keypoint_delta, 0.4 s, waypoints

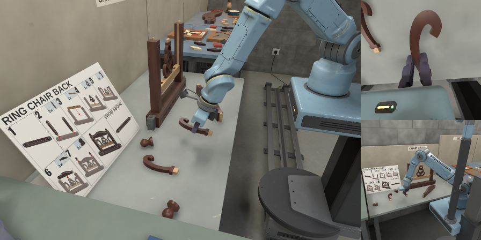R 61 491 740, -33 94 3, 31 7 95, 13. Base. Camera 573, 1 53 85, 100 -1 0

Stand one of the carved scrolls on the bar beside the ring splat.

R528466652437461507425462483
